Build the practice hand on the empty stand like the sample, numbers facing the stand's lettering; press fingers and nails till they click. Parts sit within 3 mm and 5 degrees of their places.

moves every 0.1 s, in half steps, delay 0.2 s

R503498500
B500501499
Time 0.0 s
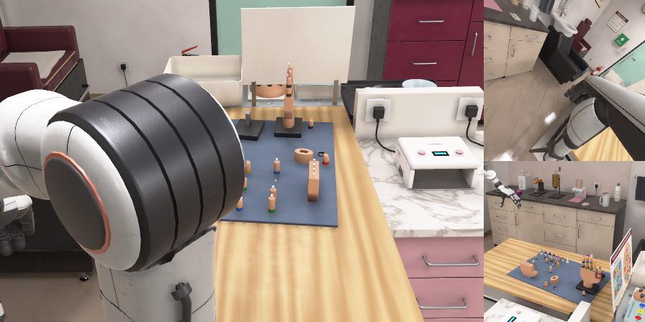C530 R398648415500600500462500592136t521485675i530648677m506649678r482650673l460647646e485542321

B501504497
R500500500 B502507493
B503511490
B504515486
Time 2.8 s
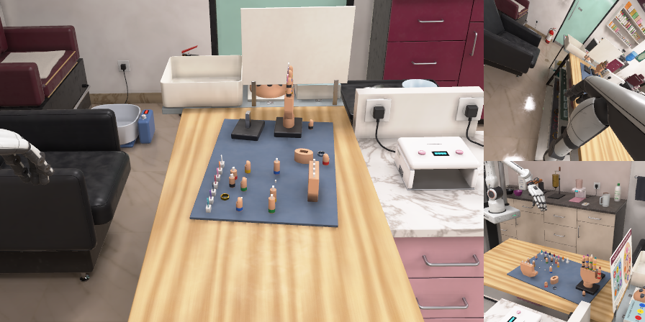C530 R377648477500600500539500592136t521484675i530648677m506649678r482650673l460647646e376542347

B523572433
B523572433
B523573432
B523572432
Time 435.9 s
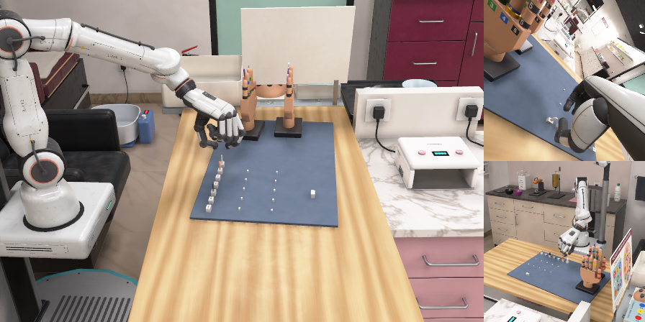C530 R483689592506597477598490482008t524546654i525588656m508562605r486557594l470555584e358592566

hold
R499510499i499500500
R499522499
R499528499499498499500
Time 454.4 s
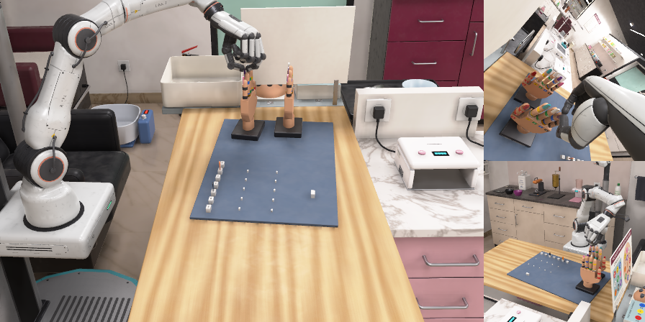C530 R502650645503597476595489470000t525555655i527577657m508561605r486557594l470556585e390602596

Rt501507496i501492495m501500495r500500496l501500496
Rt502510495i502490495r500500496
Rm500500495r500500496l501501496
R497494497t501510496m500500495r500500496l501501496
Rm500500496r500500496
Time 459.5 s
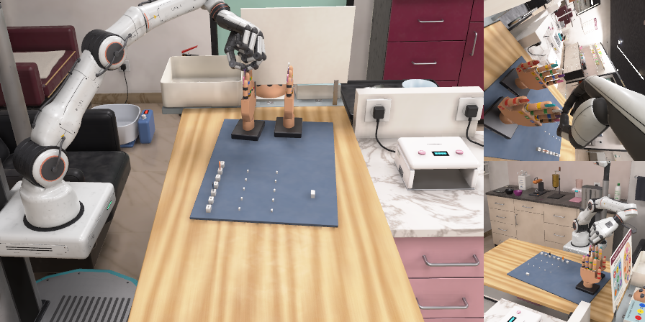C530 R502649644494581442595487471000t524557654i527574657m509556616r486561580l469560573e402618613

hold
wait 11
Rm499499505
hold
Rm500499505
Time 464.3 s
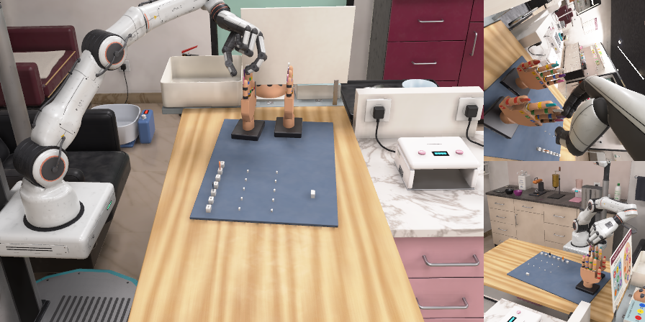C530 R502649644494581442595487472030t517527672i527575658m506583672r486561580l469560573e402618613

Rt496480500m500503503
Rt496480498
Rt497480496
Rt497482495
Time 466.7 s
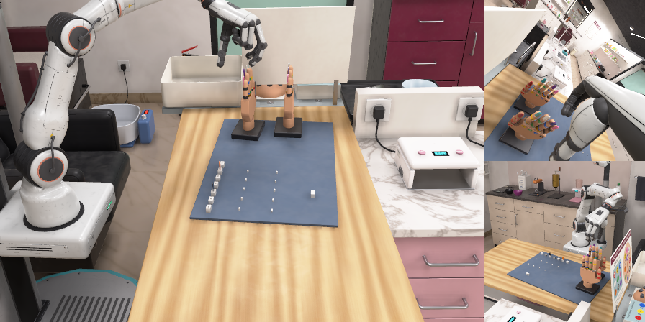C530 R503640645510598485596487475074t509486674i527575658m506588677r486561580l469560573e386599591

hold
R499500499501500499500
hold
hold
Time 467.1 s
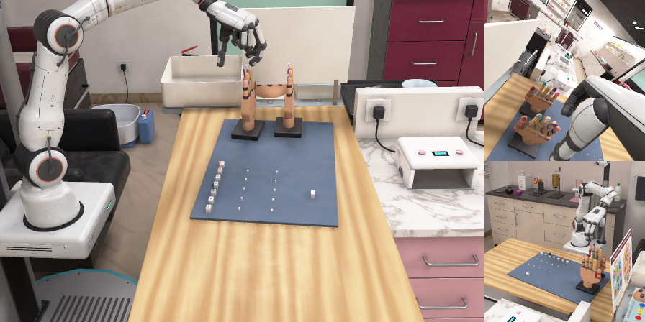C530 R503639646513599496596486476074t509486674i527575658m506588677r486561580l469560573e382597586

hold
Rt501500500i498509508m500496498
Rt505500500i496531519m501484482r500499502l501500501
Rt509499501i495555519m502474457r500500504l500499502
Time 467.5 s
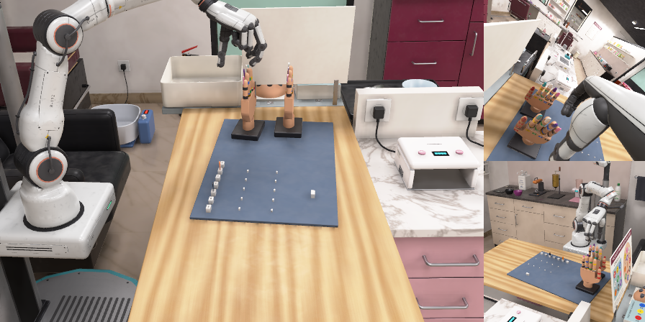C530 R503639645514599496596486476075t509486674i527575659m506588677r486561580l469560573e381597585

Rt510498501i497559507m503480441r500499507l501497507
Ri499537497m502493454r500497510l501497509
Rm501500476r500497508l501499504
Rt501500500i500504499m500500492r500498505l500500502
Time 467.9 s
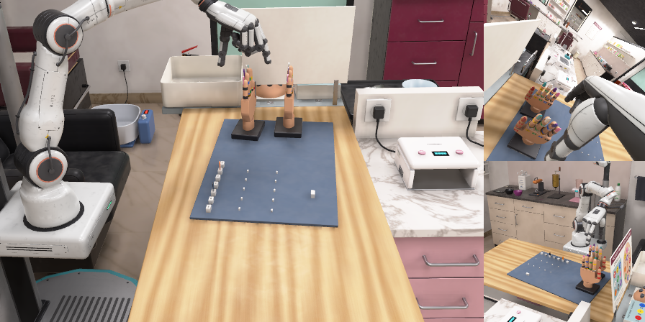C530 R503639645514599496596486476095t520484675i521641679m508561620r486560586l469557578e381597585

Rr500500503l500500502
Rm500500499l501499504
Rl501500502
Rl501500501
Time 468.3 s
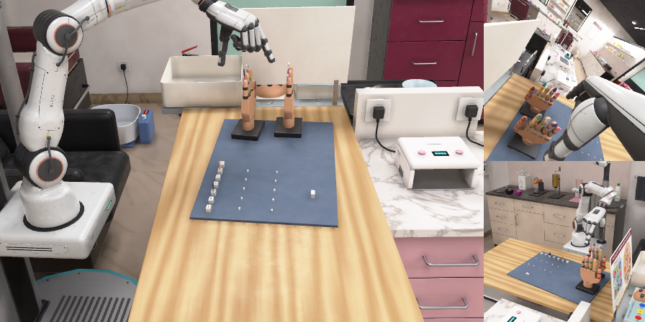C530 R503639645514599496596486476098t521484675i521646677m509562606r486557594l469556583e382597585

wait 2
Rt500508501i500496501
Rt500513501i500491501
Rt500515501i500489500
Rt500513500i500494498
Rt500513500i500496498
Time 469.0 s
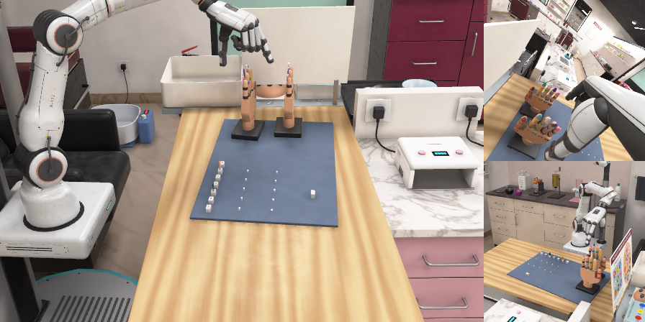C530 R503639645514599496596486476085t521493676i522638679m509562606r486557594l470556584e382597585

Rt500513500i500494499
Rt500513500i500489500
Rt500511500i500488500
Rt500510500i500487500
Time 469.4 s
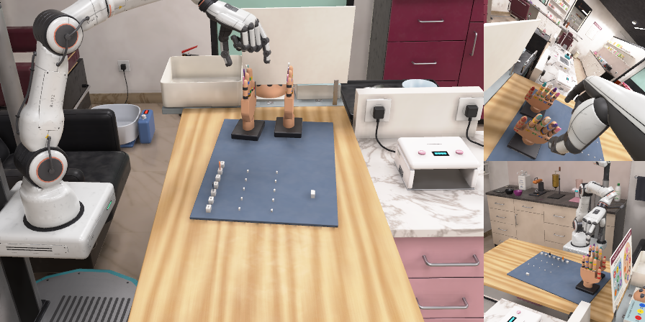C530 R503639645514599496596486476064t521510676i522629678m509562606r486557594l470556584e382597585

Rt500509500i500488500
Rt500509500i500488500
Rt500508500i500489500
Rt500505499i500492499m500500498r500500498l500500499
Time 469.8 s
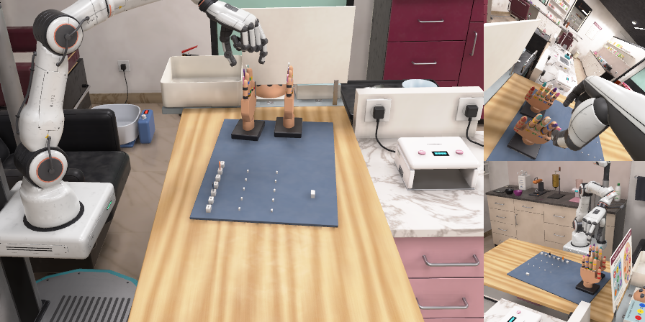C530 R503639645514599496596486476041t521524677i522612678m509562606r486558594l470556584e382597585

Rt500499500i500499500m500501500r500499500l500499500
Rt500499500i499500500m500500501
Rt501513498i501487498m500500498r500500498l500500499
Rt500501500i500499500m500500501r500501500l500500501
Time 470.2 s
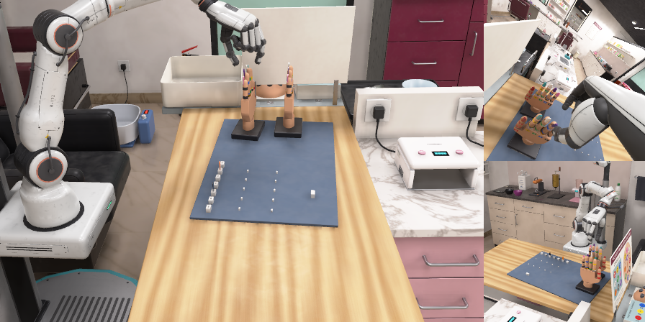C530 R503639645514599496596486476031t521530676i522602678m509562605r486557594l470555584e382597585

Rt500506499i500495499m499500500r500500499l501500500
Rt499495501i499505501m500500502r500500501l501500501
Rt500497501
hold
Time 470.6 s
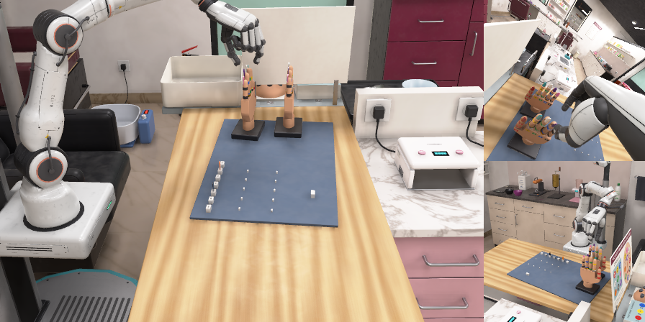C530 R503639645514599496596486476021t522536675i522597677m509562605r486557593l470555584e382597585

hold
R495508497498496491500t500505500i500496500
R490518498495492486500
R489524499495494483500t500505500i500496500
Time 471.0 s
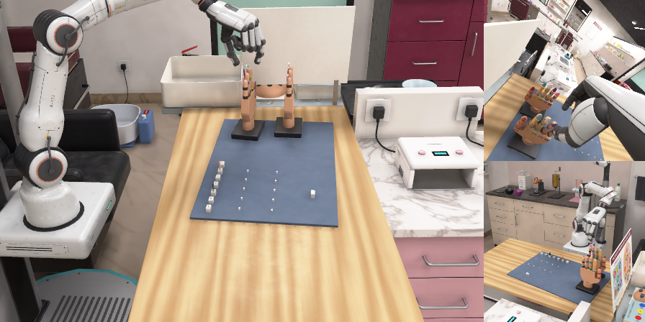C530 R503640645514599496596485476026t521533677i522600678m509562606r486557594l470555585e382597585

R492526500497498481500t500499500i500499500
R496526498498498486500t501508498i501492498m500500498r500500499l500500499
R497522500499500490500t500501500i500498500m499500500r499500500l500501500
R499518499t500506499i500495499m500500499r500500499
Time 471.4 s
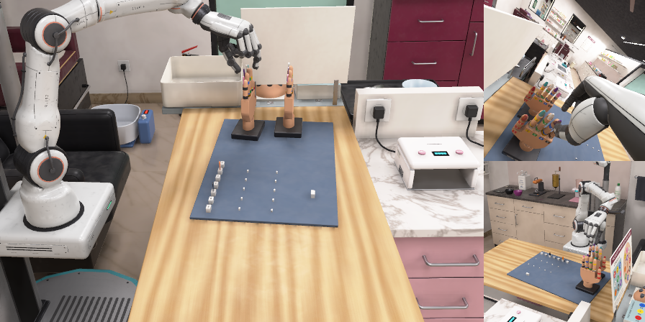C530 R502645646527596494594472480020t521537676i522596678m509562606r486557594l470555585e375594582

R499512499499500499500t501517495i502483495m500500497r500501496l500501497
R499506496t500501500i500499500m500500501r500500501l500499500
R497502497t501508498i501492498m500500499r500500499l501500499
Rt499488503i498510503m500501502r500500502l501500502
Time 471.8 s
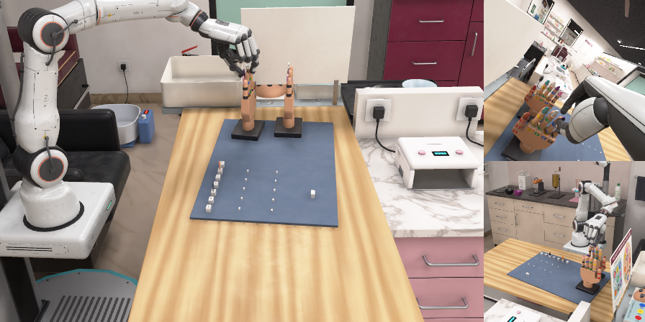C530 R502649646530595493593469481000t522551673i524582674m509561603r486558591l469556583e374594581

Rt499491502
Rm500500502
hold
R499500499t500504500i499499500
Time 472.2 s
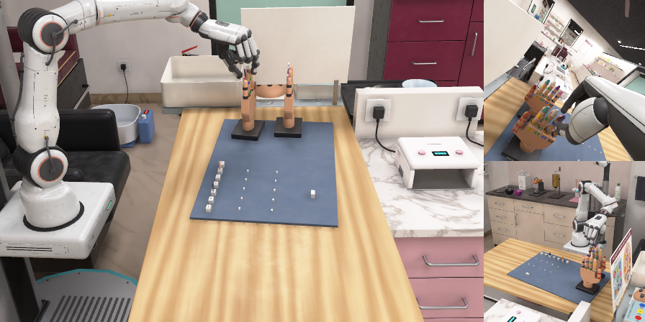C530 R502649646530595493593469481014t521541676i522591678m509562605r486557593l470556584e374594581

Rt500506500i500496500
R500500497t500505500
R499500496t500503500i500496500
Rt500503500i500496500
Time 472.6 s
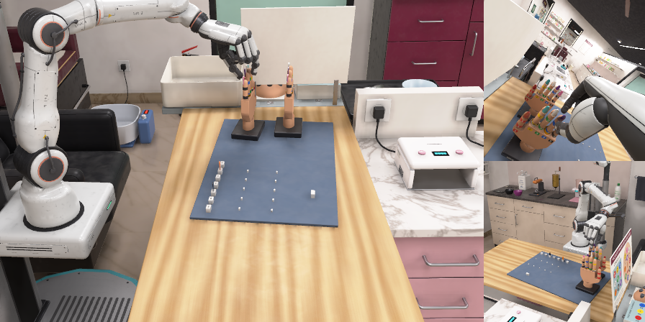C530 R502649646530595493593469481010t521545676i522590678m509562605r486557593l470556585e374594581

R499498499i500496500
Rt500503500i501496500
Rt500503500i501496500
Rt500503500i501496500
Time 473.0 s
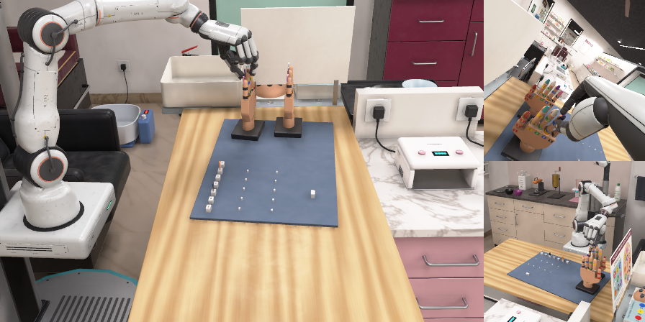C530 R502650646530595493593469481004t522548676i522585678m509562606r486557593l470556585e374594581

Rt501506498i501493498m500500499
Rt502523492i503477491m500500496r500500497l500500497
Rt503532487i505469486m500499495r500500496l500500496
R500498497503500506500t503530488m500500495r500500496
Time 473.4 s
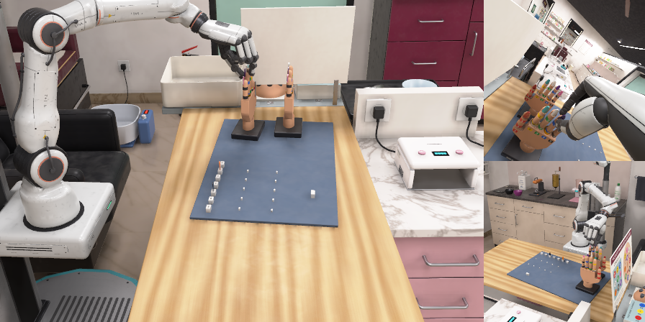C530 R502650646530595493593469481000t522551676i523581678m509562605r486557593l470556584e374594581

R502498496504500510500t503531488i505469486m500500495r500500496l501501496
R503496497504500513500t503531487i502468485m500500496r500500496
R503496497503500516500t504532486i503467484m500500496r500501496l501501497
R503496497503500516500t506534486i505466484m500500496r500501496l500501497
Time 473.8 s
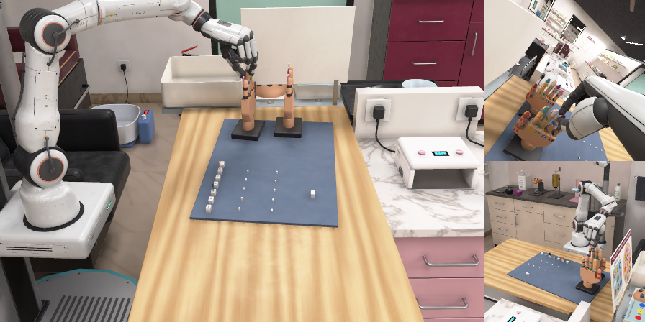C530 R502649645525597494595474480000t521553675i525580677m509562598r486557588l470557579e375594581

R503496497503500516500
R503496497503500516500t506536484i505465483m500501497r499501497l500501497
R500496497504500513500t507537483r499502498
R500496497t507538483i506464482m500502498r499502498
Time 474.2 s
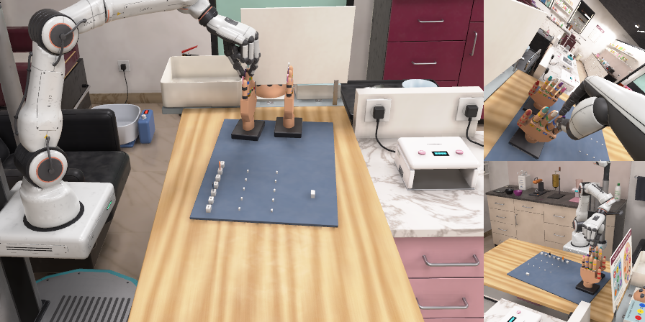C530 R503649645513599497597486480000t521552676i524579677m509562593r486558583l470558575e379596584

Rt507539482
Rt507540481i506463481m500501499r500501499
hold
Rt507542480i507462480m500500499r500501499l500501499
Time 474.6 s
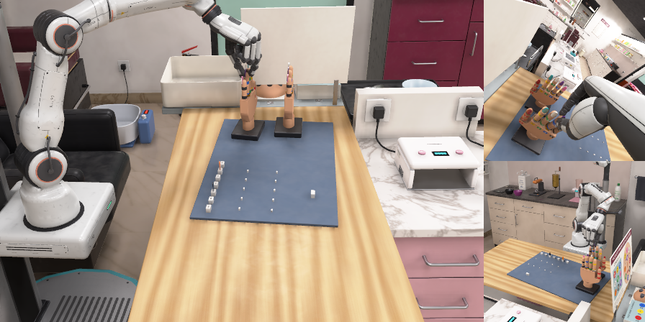C530 R503649645509600498597491479000t521552676i523579677m509564591r485560581l469559574e382597585

Ri507461479
Rt507537484i506466484m500500498r500501498
Rt506530488i504473488l500500499
R496498498500500497500t505523492i503479492m500500498
R494498500499500493500t503518494i499484494m500500499
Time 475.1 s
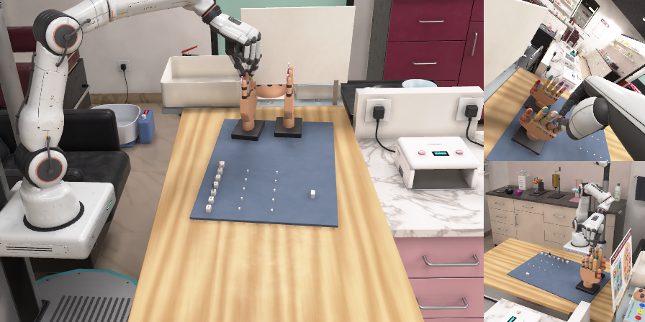C530 R503649645509600498597490479000t521552676i523579677m509564590r486561580l469560573e382596585

R493500498498500489500t503515495i496486494
R495500497496500487500t505514496i501488496
R494500500498500489500t505512496i501490496m500500501
R494500500498500489500t504511496i501491497
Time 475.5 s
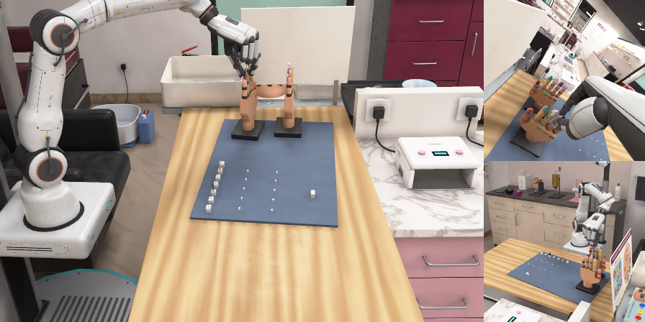C530 R503649645514599497597485480000t521552676i523580678m509564588r486561579l468560572e379596584

R496500498498500491500t503511497i501491497
Rt502510497
Ri501491497
Rt502509497
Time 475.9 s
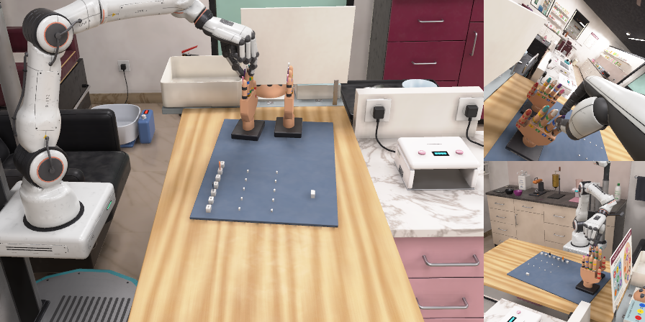C530 R502649645522597495595477480000t523552676i523581678m509564589r486561579l468560572e376595582

Ri501492498
hold
Rt502507498i501494498
Rt500502500i500498499
Rt500499500i500500499
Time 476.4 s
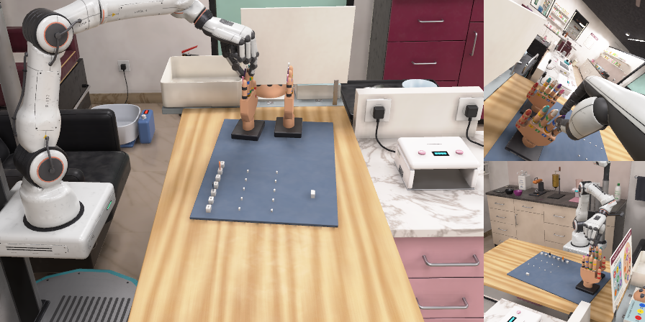C530 R502649645522597495595477480000t523552676i523581678m509564589r486561579l468560572e377595582

Rt500499500i500501500
Rt500498500i500501500
Rt500497500i499502500
Rt500494500i499506500m500499502r500499502l500499502
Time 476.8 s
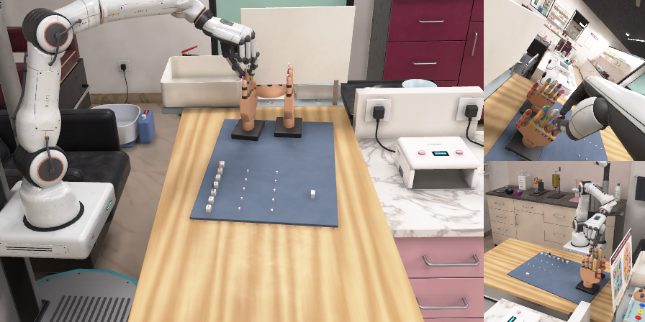C530 R502649645522597495595477480002t522550676i523583678m509564589r486561579l468560572e377595582

Rt500490500i499512500m500501505
Ri499510500m500500507r500497508l501497507
Rt499495500m500496508r500498506l502496506
Rm499498509r500496506l501498507
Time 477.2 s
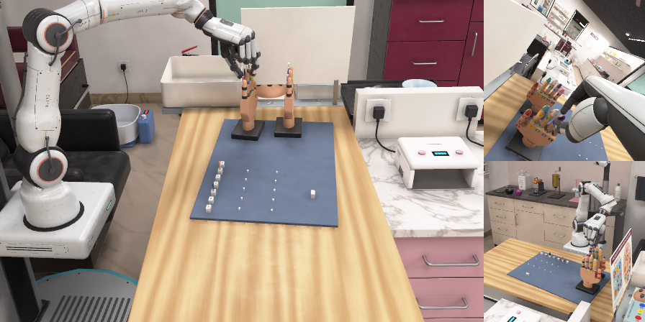C530 R502650645522597495595477480012t522543676i522589678m510564591r486560581l468559573e377595582

Rm499500507r500498505l501500505
Rm499501505
Rm500500503r500500503l501500502
Rr500501502
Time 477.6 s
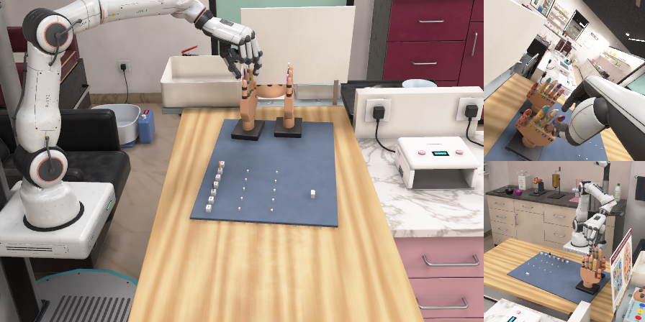C530 R502649645522597495595477480019t521539676i521596678m509562602r486556589l469555582e377595582

R499496499r500501502l500500501
R499492499
R499484499
R499476499
R497470497
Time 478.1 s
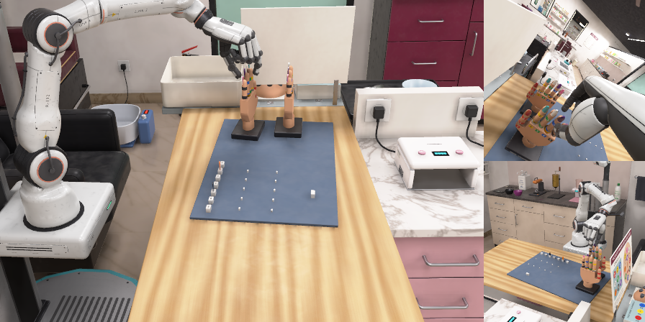C530 R503649646522597495595477480019t521538676i521596678m509561605r486557593l469556584e377595582

R497470497
R499474499496502504500
R500482500490506509500
R500492500485508513500
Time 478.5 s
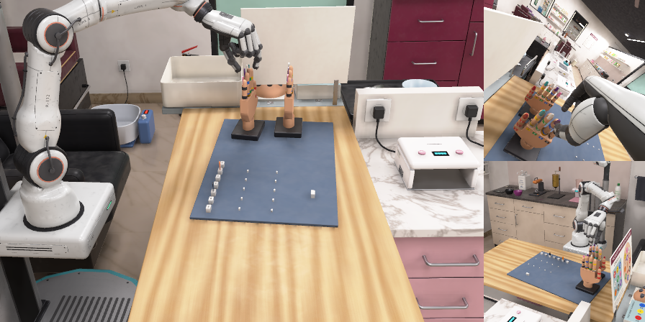C530 R502643645522597495595477480019t521538676i521596678m509561605r486557593l469556584e377595582

R499498499482510516500
R499502499483510518500
R500502500485508516500
R500500497490504509500
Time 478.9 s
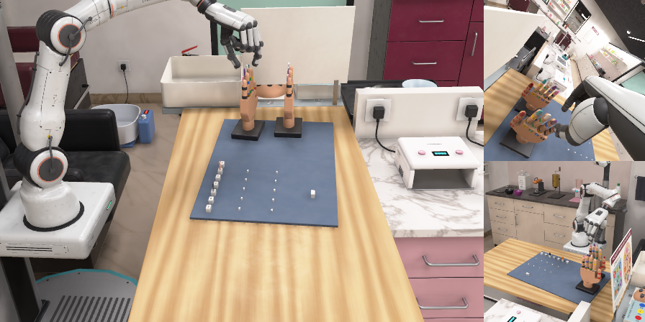C530 R502641645513598484596483477019t521538676i521596678m509561605r486557593l469556584e384598589

R497500497
R497498497499500501500
hold
hold
